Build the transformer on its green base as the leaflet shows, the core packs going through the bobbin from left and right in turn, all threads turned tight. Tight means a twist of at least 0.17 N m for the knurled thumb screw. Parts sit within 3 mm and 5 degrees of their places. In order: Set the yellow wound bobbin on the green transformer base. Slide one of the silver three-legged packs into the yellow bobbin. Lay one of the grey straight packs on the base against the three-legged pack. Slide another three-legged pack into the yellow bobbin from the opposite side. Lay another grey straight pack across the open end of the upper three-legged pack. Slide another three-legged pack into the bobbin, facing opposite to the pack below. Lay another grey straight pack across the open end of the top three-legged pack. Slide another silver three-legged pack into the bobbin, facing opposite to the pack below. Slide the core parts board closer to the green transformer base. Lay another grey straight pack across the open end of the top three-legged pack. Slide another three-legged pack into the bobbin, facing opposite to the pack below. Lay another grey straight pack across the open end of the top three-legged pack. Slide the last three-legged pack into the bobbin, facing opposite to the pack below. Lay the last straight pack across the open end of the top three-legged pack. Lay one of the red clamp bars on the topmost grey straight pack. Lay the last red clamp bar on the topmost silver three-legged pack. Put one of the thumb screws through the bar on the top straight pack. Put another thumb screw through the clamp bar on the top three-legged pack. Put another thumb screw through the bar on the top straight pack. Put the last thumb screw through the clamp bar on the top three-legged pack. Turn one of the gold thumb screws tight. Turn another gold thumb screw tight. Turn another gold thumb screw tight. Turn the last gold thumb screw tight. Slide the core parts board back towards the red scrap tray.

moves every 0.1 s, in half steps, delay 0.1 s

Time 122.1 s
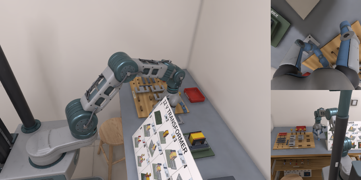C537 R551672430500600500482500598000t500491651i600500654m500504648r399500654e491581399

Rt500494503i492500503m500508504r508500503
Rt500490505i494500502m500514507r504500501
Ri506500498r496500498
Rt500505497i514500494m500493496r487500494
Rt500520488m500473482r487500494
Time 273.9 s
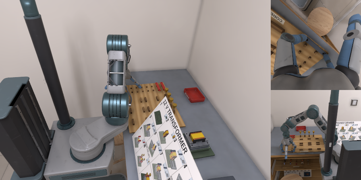C537 R484680500500600499494501600086t500448657i618500643m500553658r384500645e483576439

R496502535503538499500
R495502538502544501500
R497502533500550500500t500503500
R502502524500554500500
R505502517502550501500
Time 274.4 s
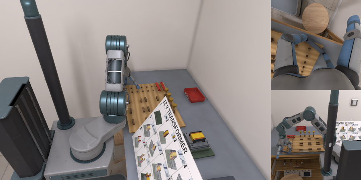C537 R482680508500600499534501594085t500449658i616500644m500553658r384500645e481579445

R507502511502542501500
R504502508500532500500
R502502505500522500500
R501502503501512498500
hold
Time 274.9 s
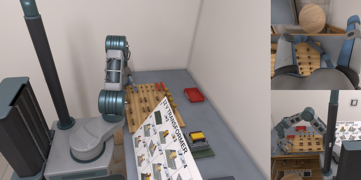C537 R483680510499600499561501579084t500449658i616500644m500553658r384500645e481580448

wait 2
R500500500500500500500
hold
Rt500503500m500497500
hold
R500500500500500500500m500497499
Rt500501499m500496499
hold
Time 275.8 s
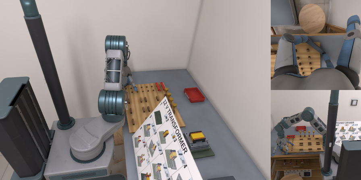C537 R483680511500600499563501578080t500452658i616500644m500551657r384500645e480580448

hold
Rt500499500m500498500
Rt500496501i502500499m500502501r498500498
Rt500491501i506500496m500508501r494500495
Rt500488501i507500494m500511501r492500493
Rt500489500m500510500
Rt500494500
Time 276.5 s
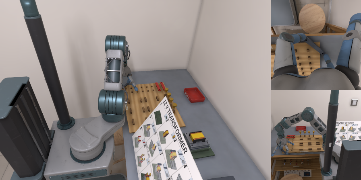C537 R483680511500600499562501578095t500442658i622500640m500556658r378500640e480580448

Rt500498500
Ri501500499m500501500
Rt500501500
R503502499502498501500
R504506499502496501500
R503508499502496501500
R501510498
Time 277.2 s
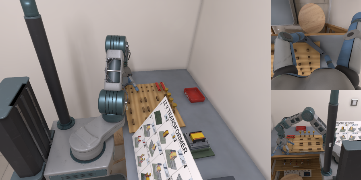C537 R484681511500600500561500579102t500439658i624500638m500561658r376500638e481580447

R501508498501498498500
R500506500
hold
hold
hold
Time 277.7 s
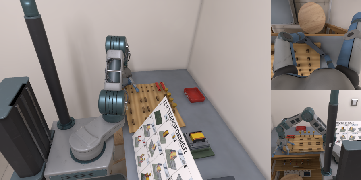C537 R484683511500600501560499580102t500439658i624500638m500561658r376500638e481581448

Rt500507500m500493500
Rt500502500m500497500r501500501
Rt500503500i498500502m500495500r505500504
Rt500503499i496500504m500495499r506500505
Ri495500504r507500506
Ri496500504m500495500
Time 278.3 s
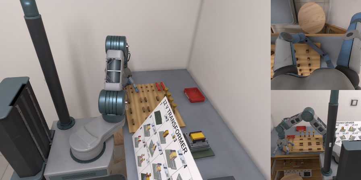C537 R484683511500600501560499580093t500444657i622500640m500556657r380500641e481581448

Rt500503500m500495500r505500504
Ri496500503r505500504
R500498500i498500502
R500494500
R500486500i498500501
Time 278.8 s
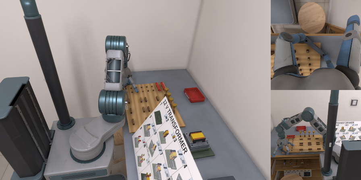C537 R484682510501600500560499580093t500444657i617500645m500556657r385500646e481581448

R501468498i499500500
R504452495
R516442480500504500500i497500502
R529442461500506500500
R549446434499510502500
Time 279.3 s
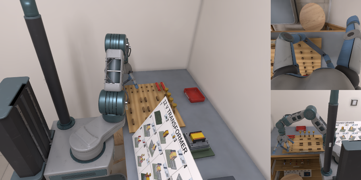C537 R486672508501600501562499579093t500444657i614500646m500556657r387500647e481577443

R564452414499514502500
R574460403500516500500
R576466398500516500500
R577472396497516501500
R580478395497516501500
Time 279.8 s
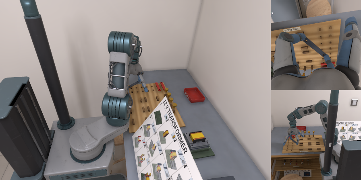C537 R503661484500600502571499570093t500444657i612500647m500556657r387500647e489567421

R580482395498516499500
R578484394498518499500
R578486394497518501500
R580488395497516501500
R580490395498516499500
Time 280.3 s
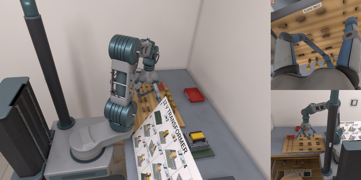C537 R524656456500600501581500559093t500444657i612500647m500556657r387500647e494563398

R578490394498518499500
R577492396498518499500
R580494395498516499500
R580496395500516500500
R580498395500516500500
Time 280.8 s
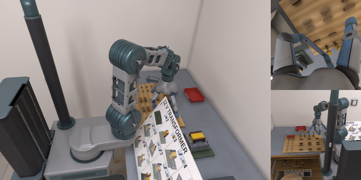C537 R545654428500600501589500546093t500444657i612500647m500556658r387500647e497562383

R580500395498518499500
R580502395498518499500
R578504394498516499500
R577506396498516499500
R575510401499516497500
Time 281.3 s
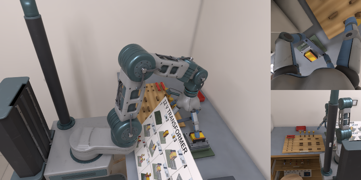C537 R566655400499600500595501532093t500444657i612500647m500556658r387500647e504563374

R571516408501516498500
R558520421501514498500
R545524438498510499500
R527532465498506499500
R514536486
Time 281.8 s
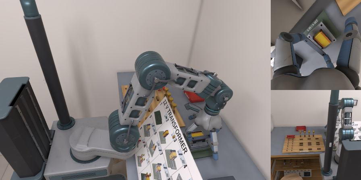C537 R582660380499600500598501521093t500444657i612500647m500556658r387500647e516566368

R504530495
R501518498
R500510500
R499506502
hold
